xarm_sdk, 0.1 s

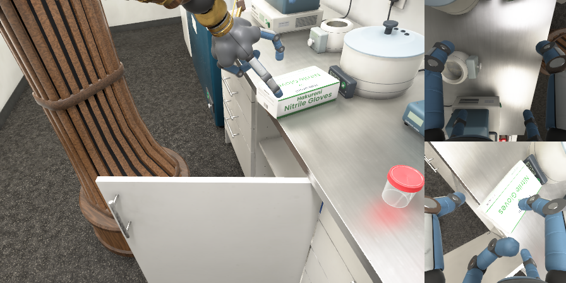R 677 73 1033, 28 48 -83, 82 -56 -5, 168, tips 0 -87 179, 72 0 179, 0 100 179, 26 0 114. L 653 469 1151, 0 0 -100, 0 -100 0, 195, tips 0 110 179, 110 0 179, 0 -110 179, -110 0 179. Camera 994 -586 1422, -46 60 -65, 83 55 -8
right.set_servo_cartesian([677.4, 72.6, 1032.9, -176.3, -33.6, 53.7])
right.set_gripper_position(729)
right.move_thumb(0.0, -87.3, 178.7)
right.move_index(71.6, 0.3, 179.2)
right.move_middle(0.0, 99.8, 179.3)
right.move_ring(25.8, 0.1, 113.8)
left.set_servo_cartesian([652.5, 469.0, 1151.3, -179.9, 0.1, 0.0])
left.set_gripper_position(850)
left.move_thumb(0.0, 109.7, 178.9)
left.move_index(109.7, 0.0, 178.9)
left.move_middle(0.0, -109.8, 178.8)
left.move_ring(-109.9, 0.0, 178.8)

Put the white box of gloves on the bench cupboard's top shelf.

right.set_servo_cartesian([704.9, 111.5, 1029.8, -179.0, -32.4, 55.1])
right.set_gripper_position(727)
right.move_thumb(0.0, -87.7, 179.1)
right.move_index(71.7, 0.3, 179.2)
right.move_middle(0.0, 99.7, 179.4)
right.move_ring(25.9, 0.1, 113.5)
left.set_servo_cartesian([652.4, 469.0, 1151.0, -180.0, 0.0, 0.0])
